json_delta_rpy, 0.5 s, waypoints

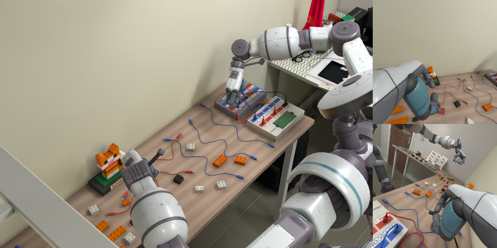R 719 -213 124, -15 14 -98, -22 96 17, 0, tips 24 49 132, 27 75 135, 9 56 79. L 638 399 277, 1 -58 -82, -100 0 -1, 6, tips 24 -39 133, 26 -78 135, 8 -54 92. Camera -244 1157 1560, 50 -54 -68, -74 -67 -1

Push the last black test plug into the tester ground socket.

{"right": {"position": {"x": 59.0, "y": -40.8, "z": 67.9}, "rotation": {"roll": 11.7, "pitch": -21.7, "yaw": 9.3}, "thumb": {"thumb_x": 0.6, "thumb_y": 2.3, "thumb_z": -1.2}, "index": {"index_x": 0.3, "index_y": -2.8, "index_z": -1.4}, "middle": {"middle_x": 0.0, "middle_y": 0.0, "middle_z": -0.1}}, "left": {"position": {"x": 0.0, "y": 0.1, "z": -0.1}, "thumb": {"thumb_x": 0.0, "thumb_y": -0.1, "thumb_z": 0.0}, "index": {"index_x": -0.1, "index_y": 0.3, "index_z": 0.0}, "middle": {"middle_x": -0.1, "middle_y": -0.1, "middle_z": 0.2}}}
